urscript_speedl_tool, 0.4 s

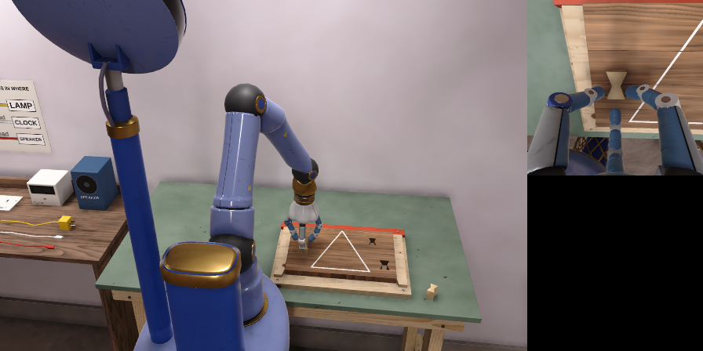R 87 975 1273, -2 100 4, 78 4 -62, 36, tips 0 -26 146, 23 13 146, -21 13 146. Base. Camera 1051, -2 50 86, 100 3 0

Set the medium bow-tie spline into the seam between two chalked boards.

speedl(in_tool([0.090, -0.060, -0.022, 0.00, 0.23, -0.60]), a=5)
rq_move(177)
set_thumb([0.000, 0.000, 0.000])
set_index([0.003, 0.002, 0.000])
set_middle([-0.002, 0.000, 0.000])
set_base([0.000, 0.000, 0.000])
